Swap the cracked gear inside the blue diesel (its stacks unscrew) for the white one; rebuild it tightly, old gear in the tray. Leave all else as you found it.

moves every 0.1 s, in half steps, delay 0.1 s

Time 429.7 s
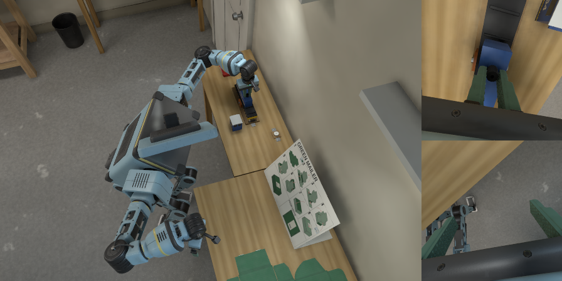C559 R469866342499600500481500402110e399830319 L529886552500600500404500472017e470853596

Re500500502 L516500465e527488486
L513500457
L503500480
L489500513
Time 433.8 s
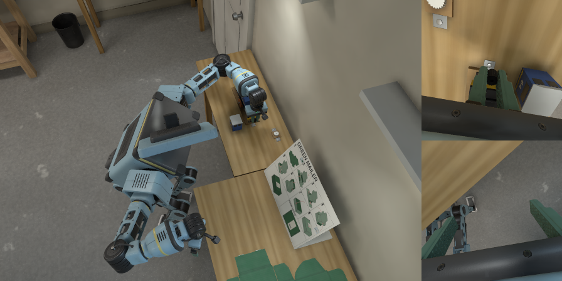C559 R469866342499600500481500402110e399830319 L540898512499600501402500481015e498852576

L507566480498512498500
L504544494
L500524500500500500500
hold
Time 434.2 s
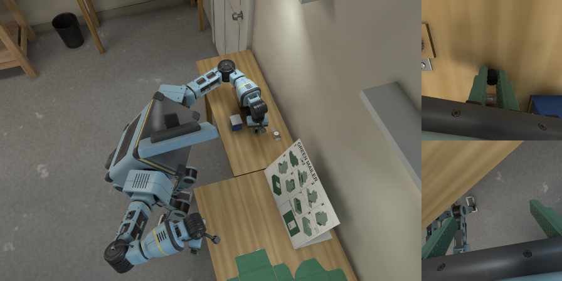C559 R469866342499600500481500402110e399830319 L542912506500600500400500494015e502857572

hold
L500502500500500500517
hold
hold
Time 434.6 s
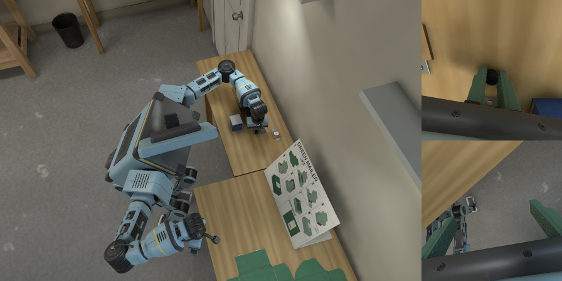C559 R469866342499600500481500402110e399830319 L542913506500600500400500494024e502857572

L498500500
hold
hold
hold
R500494500e500496500 L500494500e500508500
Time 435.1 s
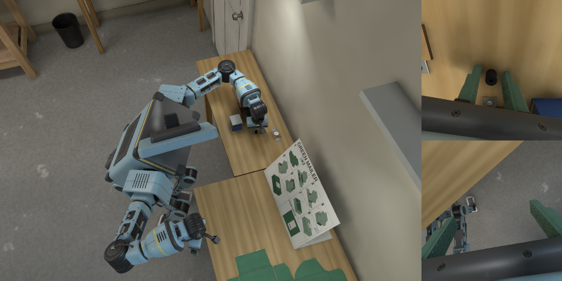C559 R469866342499600500481500402110e399830319 L541913506500600500400500494031e502857572

R500482500e496478502 L500480500e498520498
R498464500e492454507 L502464500e498520494
R498452500500500498500e491440511 L502452502e497512492
R500448500e493438511 L500448502e497506490
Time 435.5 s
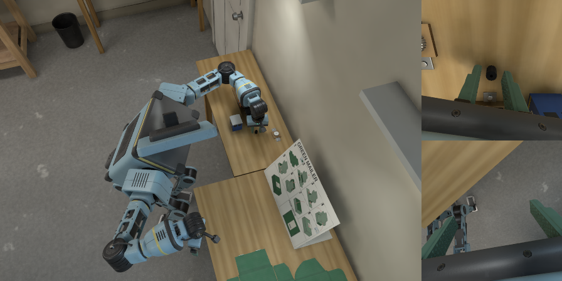C559 R469862342499600500481500402110e398825319 L542909506500600500400500494032e501860571

R502454500e497442508 L500452500e497500490
R502460500e496446506 L500460498e497496488
R500466500e498450504 L500468500e495496488
R500474500500500502500e498458502 L500478500e493502488
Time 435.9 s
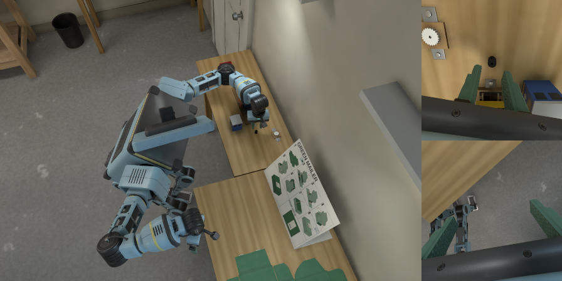C559 R469852342500600500481500402110e396813321 L542898506500600500400500494032e501860569

L500494500e495514490
R502502500 Le498514496
hold
hold
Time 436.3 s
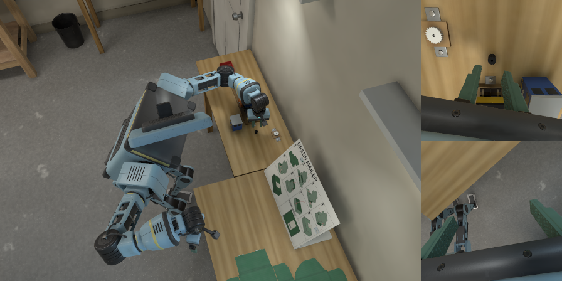C559 R469849342499600500481500402110e397807322 L542896506500600500400500494032e500862567

hold
R500498500 L490486531500524500500e484470531
L482472563500548500500e466442560
L476460590500556500500e449444574
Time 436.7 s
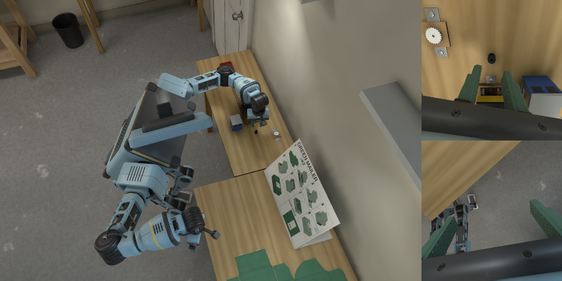C559 R469849341499600500481500402110e396807322 L541895508500600500400500501032e499860569

L470458600500558500500e438462570
L469456604500558500500e432466567
L471454604502558500500
L471454604502558500500
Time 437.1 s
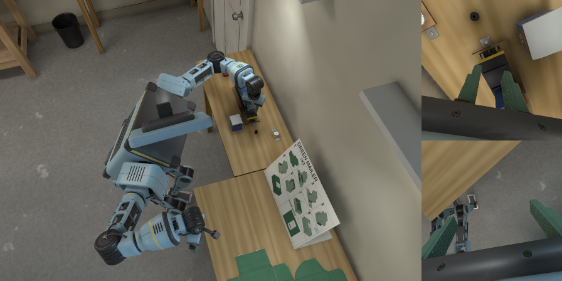C559 R469849342499600500481500402110e397808322 L535886529500600500409500542032e486850585

L471454604502558502500
L469454604500558502500
L471456604500556500500
L471460604502540500500
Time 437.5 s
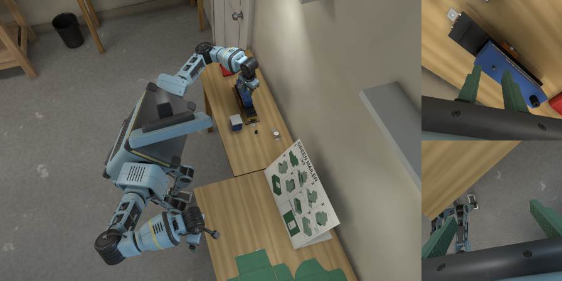C559 R469849342499600500481500402110e397808322 L529876551500600500435500576032e471844595

L470466600502522500500
L475490584
L482520563
L490554537500500502500
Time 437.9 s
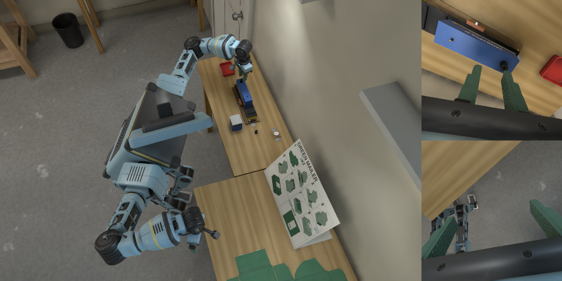C559 R469849342499600500481500402110e397808322 L523870572501600500451500587032e456840601

L497574516
L500568504
L500548500
L500524500
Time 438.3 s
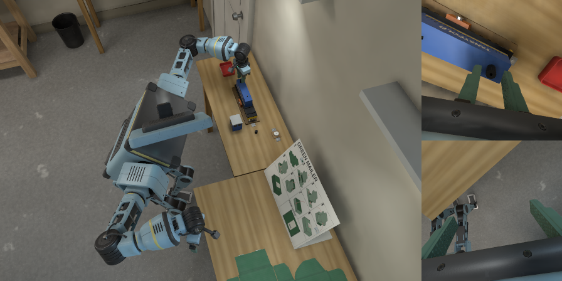C559 R469849342499600500481500402110e397808322 L522883577500600500451500587032e450838602

hold
hold
hold
L500500500500500500468
hold
